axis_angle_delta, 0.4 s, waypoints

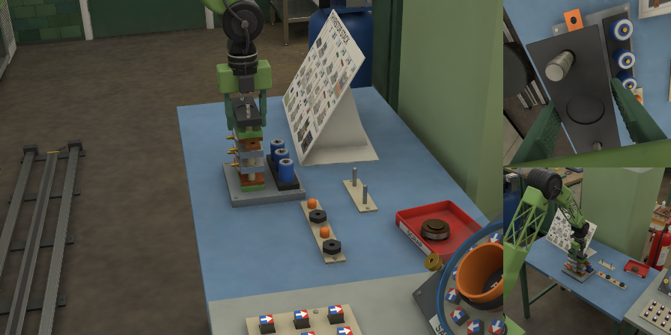R 771 14 155, 0 0 -100, 100 0 0, 62. Base. Camera 592 -1401 793, 11 88 -46, 99 -16 -5

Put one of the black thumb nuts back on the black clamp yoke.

position: 0.0 0.0 1.2; rotation: -0.44 0.80 -0.41 0.5; gripper: 6.0
base: 0.0 -0.1 0.0
